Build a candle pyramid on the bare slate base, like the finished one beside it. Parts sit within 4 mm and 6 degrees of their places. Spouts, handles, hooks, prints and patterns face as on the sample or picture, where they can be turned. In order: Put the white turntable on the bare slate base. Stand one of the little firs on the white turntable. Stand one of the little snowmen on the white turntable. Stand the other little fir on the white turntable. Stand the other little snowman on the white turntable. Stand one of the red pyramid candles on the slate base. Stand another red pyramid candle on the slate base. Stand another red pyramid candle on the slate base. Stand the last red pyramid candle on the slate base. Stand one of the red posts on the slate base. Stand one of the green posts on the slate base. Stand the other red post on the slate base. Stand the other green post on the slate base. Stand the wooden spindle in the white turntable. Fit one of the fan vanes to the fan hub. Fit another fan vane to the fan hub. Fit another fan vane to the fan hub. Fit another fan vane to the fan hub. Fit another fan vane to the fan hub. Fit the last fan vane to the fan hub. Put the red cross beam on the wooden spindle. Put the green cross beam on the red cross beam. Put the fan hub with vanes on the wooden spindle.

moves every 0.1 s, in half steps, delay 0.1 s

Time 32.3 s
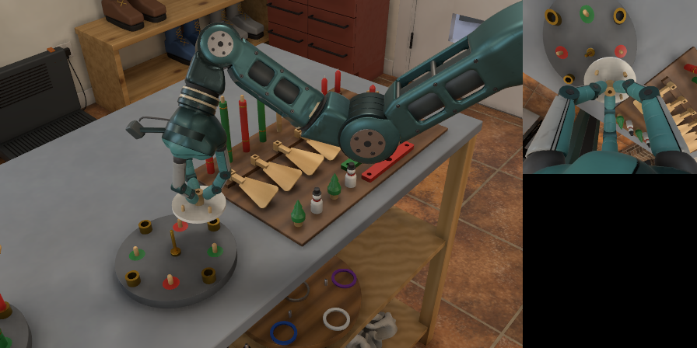C537 R460647426494600501549502587012t500486652i513507653m488507652e532621432

R450510453500488491500
R469510473500492496500
R486508488
R496504498t500513493i484490490m515491491
R499504502
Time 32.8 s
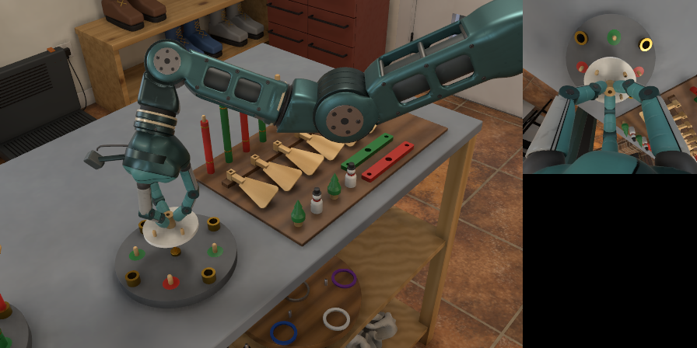C537 R450649417500600501541499591012t500486652i513507653m488507652e521608427

hold
hold
hold
hold
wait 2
R502502501499502502500
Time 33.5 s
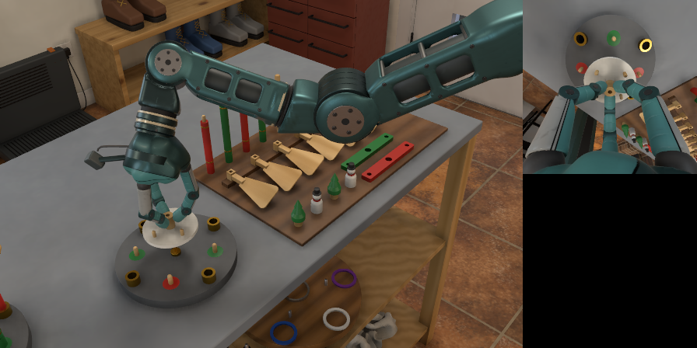C537 R450650417500600500542500591012t500486652i513507653m488507652e521608427

R503502504498504504500
R501502503
R499502502
R500504500
R500504500
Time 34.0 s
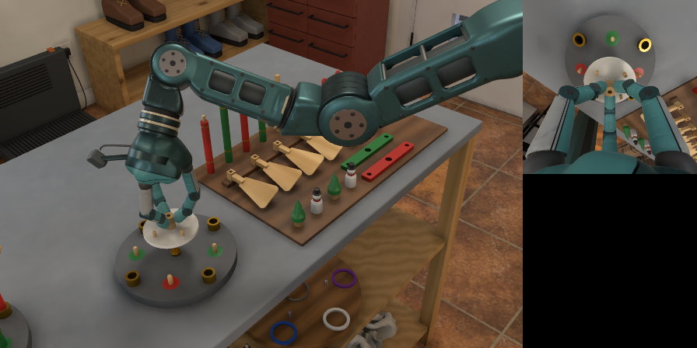C537 R450651418498600500543501590012t500486652i513507653m488507652e522610427

R500508500
R500510500
hold
R502502501
hold
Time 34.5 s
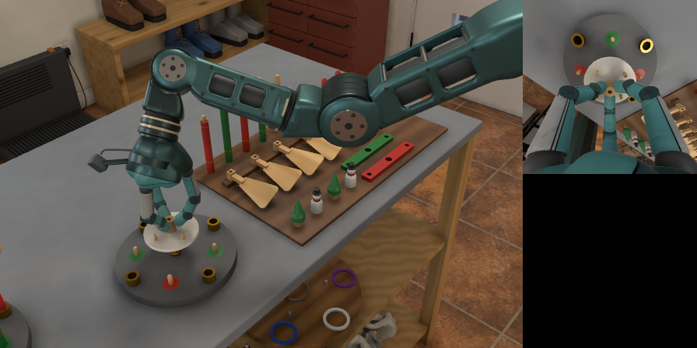C537 R450652418498600500543501590012t500486652i513507653m488507652e523610427

hold
R500512500
R500524500
R500530500
R500530500
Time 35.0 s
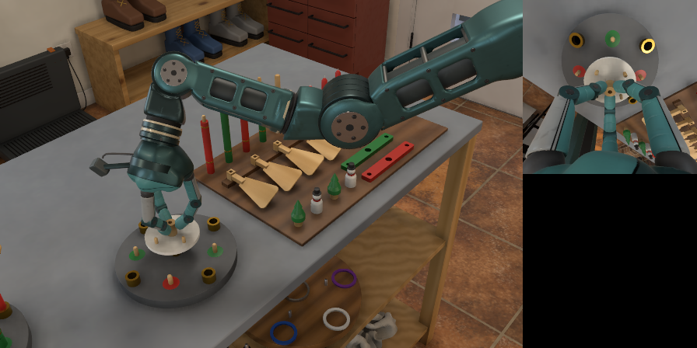C537 R450655418498600500543501590012t500486652i513507653m488507652e523611427

R500530500
R500528500
R500522500i484489490m514491492
R500514500i484489490
Ri484489490
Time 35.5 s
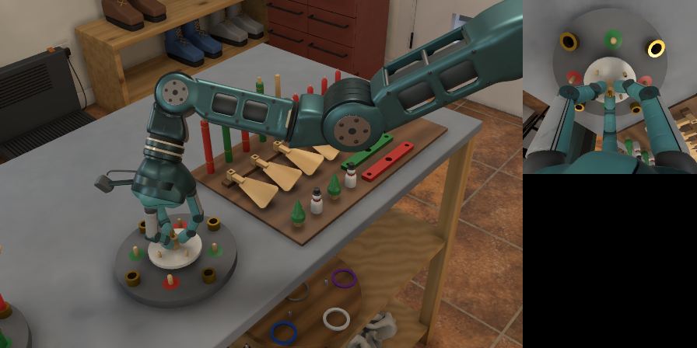C537 R450662418498600500543501590012t500486652i513507653m488507652e524612427

R503502499t500513493i484489490
Ri484489490
Ri484489490
Rt500510495i488492493m511493494
Rt500503498i496497498m504498498
Rt500499500i501500500m499500500
Rt500499500m499501500
R500504500t500499500i501501500m498501500
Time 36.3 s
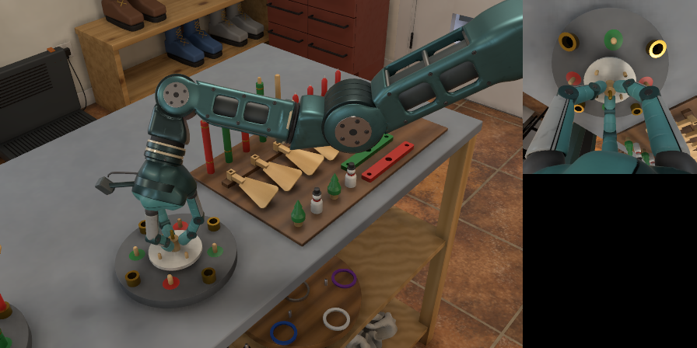C537 R450663418498600500543501590014t500485652i514508653m487507653e524613427

Rt500498500i502501500m498501500
Rt500494500i505503500m495503500
Rt500489500i509505499m491505500
Rt500487500i511506499m489506500
Rt500491500
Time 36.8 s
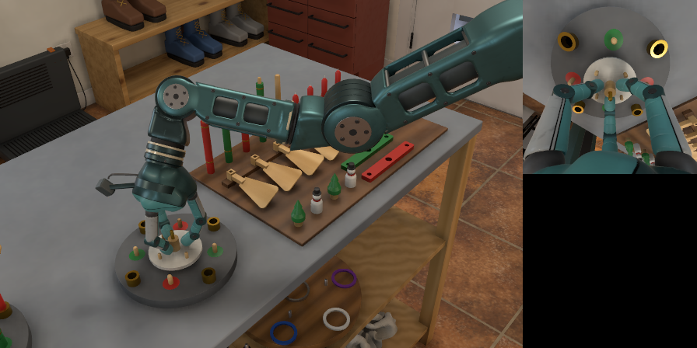C537 R450664418498600500543501590026t500478652i519511653m482510652e524613427

Rm495503500
hold
R500496500
R500484500
R502470501
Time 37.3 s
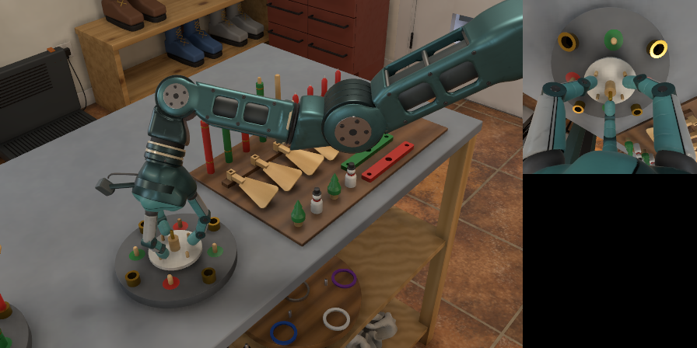C537 R450663418498600500543501590045t500469653i527515652m474515653e524613427

R510458503
R524456506501502498500
R553472510501506498500
R582488516500510500500
R601500519500512500500
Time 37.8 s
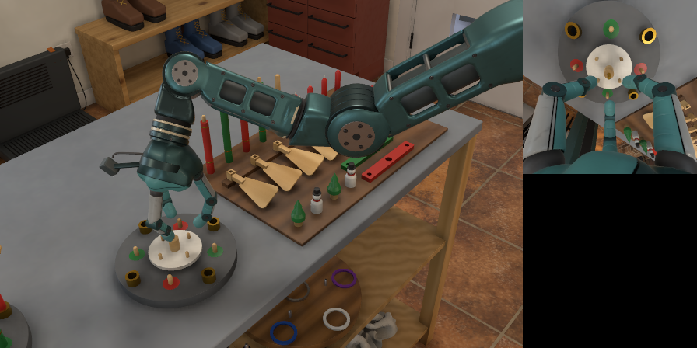C537 R456654419498600500545501589045t500469653i527516652m474515653e527617427

R604504521499512497500
R604510525500512496500
R600512528499514497500
R598516533499516497500
R595518539499518497500
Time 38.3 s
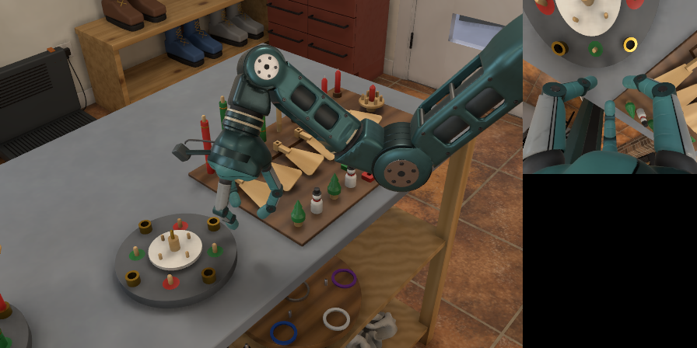C537 R483655425498600500555501583045t500469653i527516652m474515653e547635429

R586524543501520498500
R572530544502522496500
R545532535499516497500
R518530521499510497500
R503520511501504498500
